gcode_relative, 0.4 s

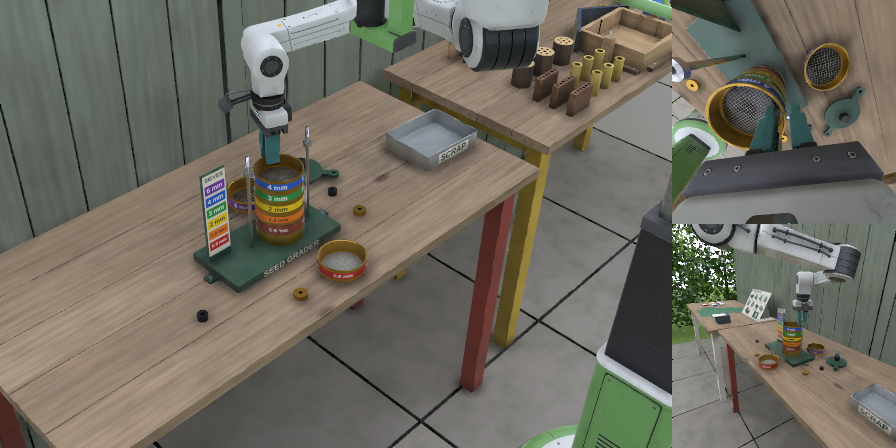R 764 139 193, 0 0 -100, 94 -34 0, 20. Base. Camera -409 1129 1201, 55 -56 -62, -71 -71 1

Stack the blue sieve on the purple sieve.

G91 G1 X-0.1 Y0.2 Z-6.7 A0.1 B0.0 C0.4 S0.3
